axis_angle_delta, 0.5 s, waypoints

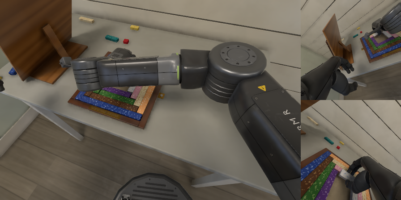R 537 153 849, 33 -9 -94, 91 -23 34, 18, tips 15 30 124, 23 63 125, 6 63 125, -10 42 56, -22 41 51. L 305 412 974, 0 0 -100, -100 0 0, 34, tips 15 -23 124, 24 -71 125, 6 -72 125, -10 -40 66, -22 -39 60. Base. Head 6 47. Camera 156 12 1241, 54 7 -84, 10 -99 -2

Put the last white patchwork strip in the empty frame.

right position: 0.1 0.0 -1.7; rotation: -0.20 0.50 0.84 0.1; gripper: 0.3; thumb: 0.1 1.0 -0.2; index: -0.1 -0.6 -0.2; middle: 0.0 -0.5 -0.2; ring: 0.0 0.0 0.0; little: 0.0 0.0 0.0
left position: 0.0 0.0 0.0; gripper: 3.4; thumb: 0.0 0.1 0.0; little: 0.0 0.0 0.0
base: 0.0 0.0 0.0
